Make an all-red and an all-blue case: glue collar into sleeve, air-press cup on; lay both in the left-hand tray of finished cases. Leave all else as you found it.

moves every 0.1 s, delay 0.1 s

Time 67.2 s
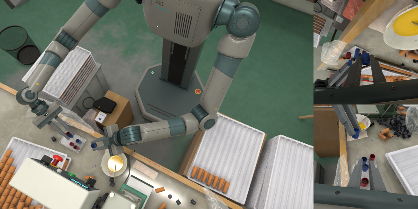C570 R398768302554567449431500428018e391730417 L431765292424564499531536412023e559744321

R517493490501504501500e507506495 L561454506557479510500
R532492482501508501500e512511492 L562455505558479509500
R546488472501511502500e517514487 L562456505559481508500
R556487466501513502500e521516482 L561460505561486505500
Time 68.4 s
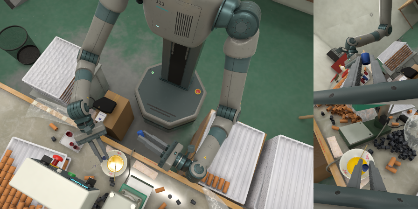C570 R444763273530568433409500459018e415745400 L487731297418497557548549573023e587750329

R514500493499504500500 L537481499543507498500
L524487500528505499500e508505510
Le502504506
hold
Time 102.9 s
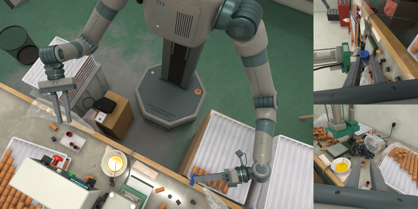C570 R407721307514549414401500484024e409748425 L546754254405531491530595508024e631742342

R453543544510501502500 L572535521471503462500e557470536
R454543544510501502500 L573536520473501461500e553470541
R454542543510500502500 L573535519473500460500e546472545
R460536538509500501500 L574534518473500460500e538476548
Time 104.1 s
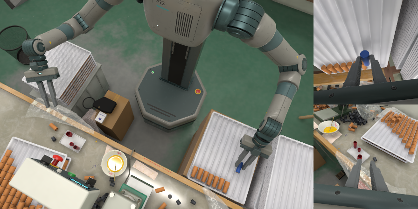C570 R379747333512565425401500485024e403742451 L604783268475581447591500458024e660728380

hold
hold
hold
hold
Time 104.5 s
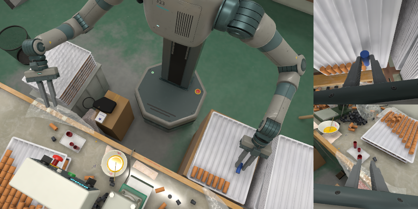C570 R379746333511565425401500485024e403742451 L604784268475581447591500458024e660729379

hold
R501499500
hold
hold
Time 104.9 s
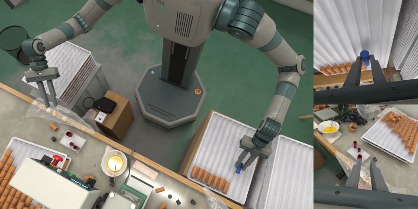C570 R379746333511565425401500485024e403742451 L604784268475581447591500458024e660729379

R501500500 L502504500
L503509500
L504515499
R500499501 L504518499500499500500
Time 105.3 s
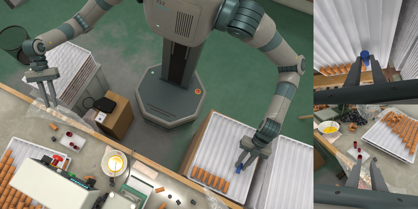C570 R379747333511565425401500485024e403742451 L605786268475581447591500458024e659729380

L503515499
L502511501
L501505501
hold
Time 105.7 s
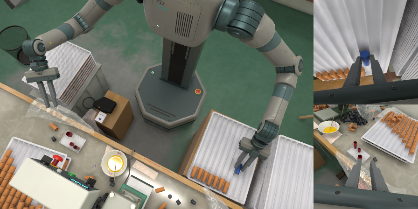C570 R379747333511565425401500485024e403742451 L606790267476581447591500459024e658731380

hold
hold
L500499501500500500510
L500499501500500500505
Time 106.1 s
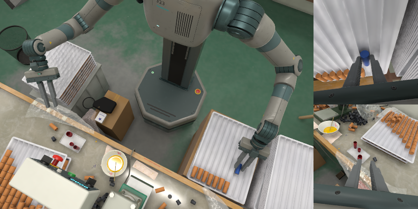C570 R379747333511565425401500485024e403742451 L606791267476581447591500459025e658731380

hold
hold
L500496501
L501491501
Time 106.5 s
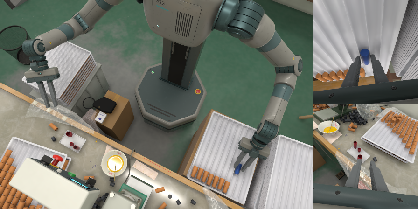C570 R379747333511565425401500485024e403742451 L606791267476581447591500459029e658731380

L501481503
L501471504
L493463506500502500500
L480460506499506500500
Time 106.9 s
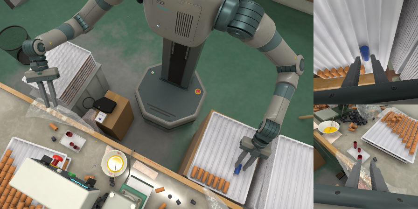C570 R379747333511565425401500485024e403742451 L606786268476581447591500459029e659729380

L460462507499510501500
L442466508499515501500e502493469
L428468509499518501500e497496459
L422469510500520501500
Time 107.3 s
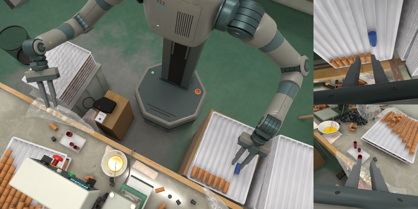C570 R379747333511565425401500485024e403742451 L595774270471580448587500451029e661726375

L419470510500520501500
L419470510500520501500
L419470510499520501500
L419469511499521502500
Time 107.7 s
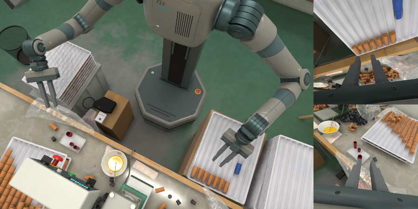C570 R379747333511565425401500485024e403743451 L565763273459580457572500431029e655727354

L419471512499521502500
L419473512500520502500
L419480513500517502503
L419489515499514502500
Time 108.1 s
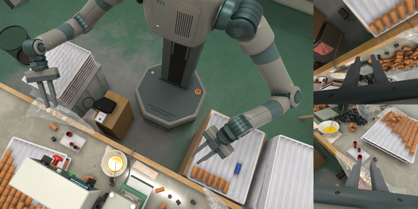C570 R379747333511565425401500485024e403743451 L542755275450579465556500417029e644731340

R500499501500500500500 L420498518499511503500
L421505520499508503500
L421508520499507504500
L421510520499506503500e430527497
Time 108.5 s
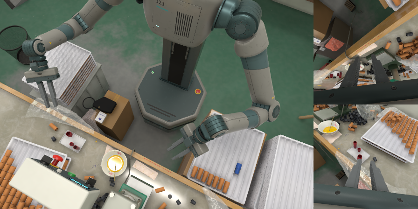C570 R379747333511566425401500485024e403742451 L511753281443578473544500410032e616742328

L422511520499506503500e430523500
L422511521499506503500
L422511521499506504500
L422510520499506504500
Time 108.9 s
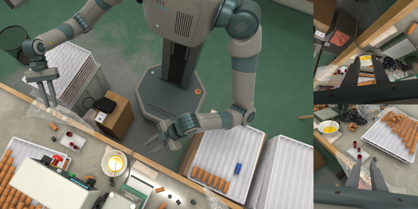C570 R379747333511566425401500485024e403742451 L488757286439576476538501407032e599747327

L423510520499506503500
L423510520499505503500
L423511520499505503500
L423511520499505504500
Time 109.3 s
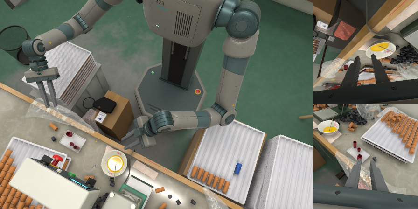C570 R379747333511566425401500485024e403742451 L461761293435574480531501405032e577750328

L423511520499506504500e440498511
L424511520499506504500
L423511520499506503500
L424511519498506503500
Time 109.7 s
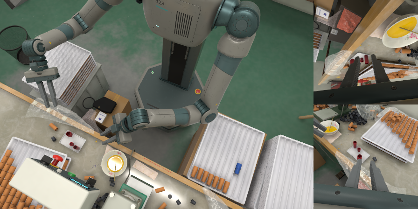C570 R379747333511566425401500485024e403742451 L435765299432571483525501403032e557750331

L424510519499505503500
L427510519499505504500e444478506
L436508517499504503500e452475500
L452507513499504503500e464476494
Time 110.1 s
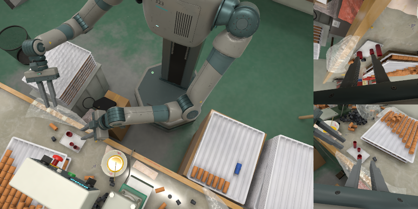C570 R379747333511566425401500485024e403742451 L408769305429569487518500402032e537744334

L470504507e477482493
Le489490495
L496500500
hold
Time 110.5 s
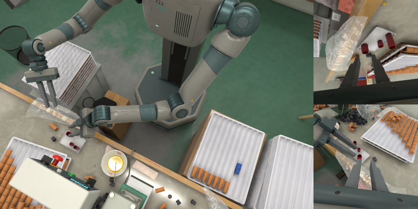C570 R379747333511566425401500485024e403742451 L395771309427567489515500401032e527738332

hold
hold
hold
hold
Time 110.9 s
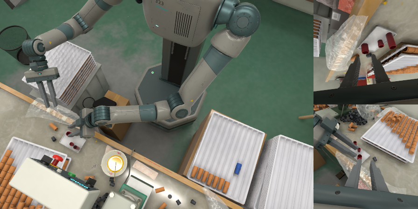C570 R379747333511566425401500485024e403742451 L394771309426567489515500401032e527738332

L502499500
L503499500
hold
hold
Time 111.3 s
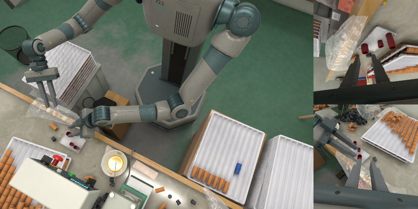C570 R379747333511566425401500485024e403742451 L395771309426567489515500401032e527738332

hold
L499502500
L497506500
L493513500e492493497
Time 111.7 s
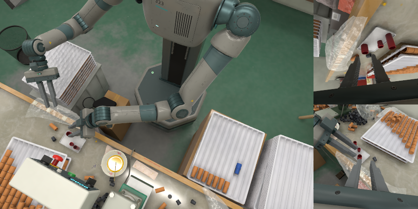C570 R379747333511566425401500485024e403742451 L395771308426567489515500401032e527738332

L490519499e490490494
L490522498e489490495
L491521498
L495516499
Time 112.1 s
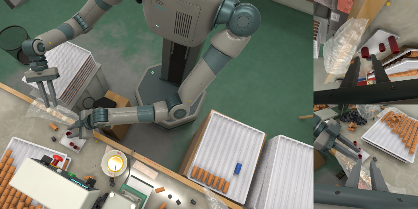C570 R379747333511566425401500485024e403742451 L391778308427567489515500401032e524735331

L497510500
hold
hold
hold
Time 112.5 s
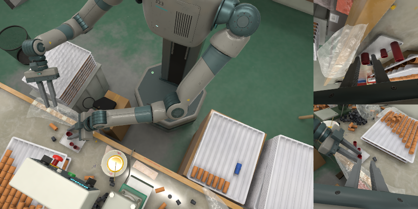C570 R379747333511565425401500485024e403742451 L390782308426567489515500401032e523735332

hold
hold
hold
hold
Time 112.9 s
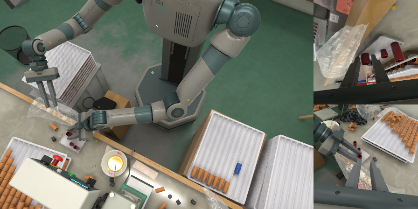C570 R379747333511566425401500485024e403742451 L390782308426567489515500401032e523735332

hold
hold
hold
hold
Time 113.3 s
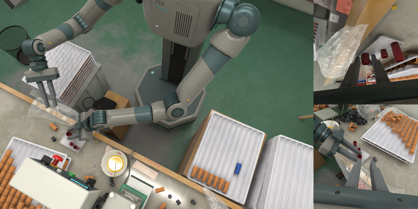C570 R379747333511566425401500485024e403742451 L390782308426567489515500401032e523735332

hold
hold
L501499500500500500488
hold
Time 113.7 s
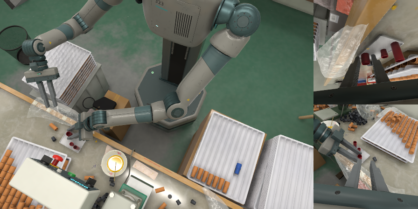C570 R379747333511566425401500485024e403742451 L390782308426567489515500401032e523735332

hold
L501498501500500500493
L501496501
L501490501
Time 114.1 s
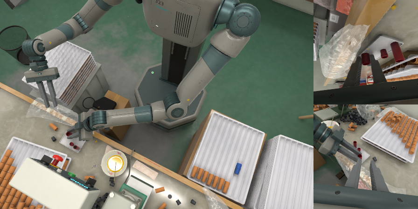C570 R379747333511566425401500485024e403742451 L390782308427567489515500401024e523735332

L503481500501500500504
L506470500503499501500
R503500498 L515463500510497502500
R505503493500498500500 L530461499520494503500
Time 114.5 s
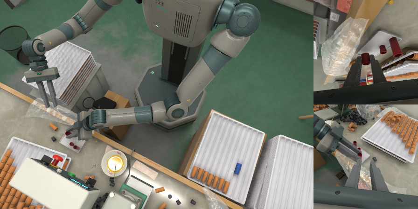C570 R379747333511565425401500485024e403742451 L390777308427567490515501401024e524734330

R509510482500496500500 L546462497531491505500
R513519468501492500500 L558463496540489506500
R518528455501489501500e501506458 L565464495545487508500
R522534446501486501500e503506449 L568464495548487508500
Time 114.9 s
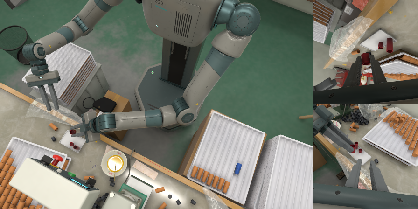C570 R381750328515566426402500481024e403743447 L402765307424564502523531408024e535738326

R524537443501485501500e505505444 L568464494548487508500
R524536443501486501500 L568462494549487508500
R521532450500487501500 L569462493549487507500
R517524461500490500500 L570464493550488505500
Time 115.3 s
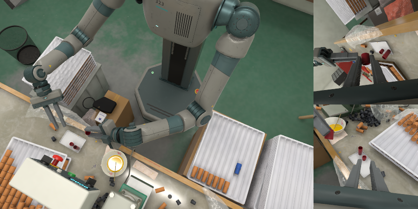C570 R388762309526567430406500465024e404745430 L424753305416550521531576442024e553746327

R511515475500494500500 L572466493553492501500e541513510
R506507487500497500500 L573470494556497497500
L575473495559502494500
L576474494561506492500
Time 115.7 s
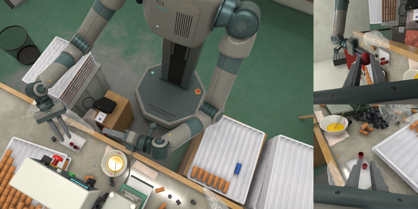C570 R393769299533567433410500456024e405744419 L448742303411530535532595498024e568752331

L577475493562508491500
L577474491563509491500e530498497
L576474491563510491500e531501503
L575474490562509491500e532503508
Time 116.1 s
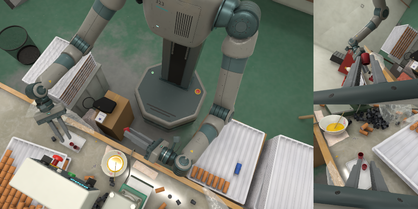C570 R393769298533567433410500456024e405744419 L473734301416506554542571557024e580751329

L567477490555508492500e533503511
L553481491543507494500e527503511
R501499501 L536487493529505496500
L519493496516503498500
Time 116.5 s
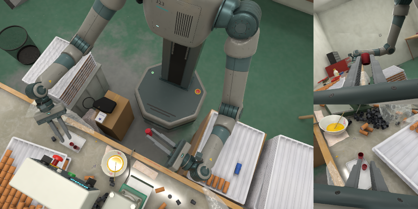C570 R393769298533567433410500456024e405744419 L495726298421477556553520583024e592752333

hold
hold
hold
hold
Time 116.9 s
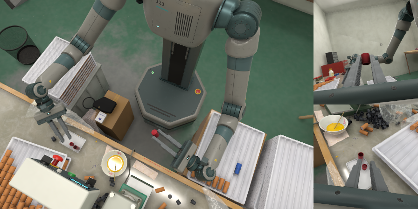C570 R393769298533567433410500456024e405744419 L500724297422470555555507583024e594752334

hold
hold
L500500502
hold
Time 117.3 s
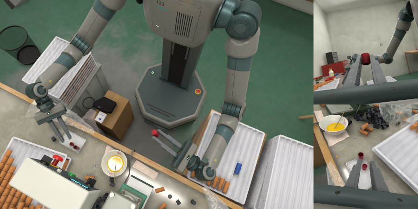C570 R393769298533567433410500456024e405744419 L500724297422470555555507583024e594752334

hold
hold
R502502499
R503506497
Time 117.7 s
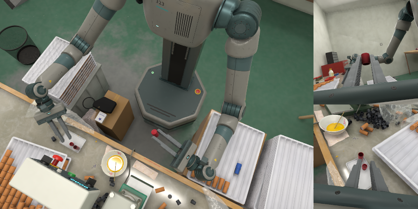C570 R393769298533567433410500456024e405744419 L500725297422470554555507583024e594753334

R504514493
R505519490
R505522489
R505521491
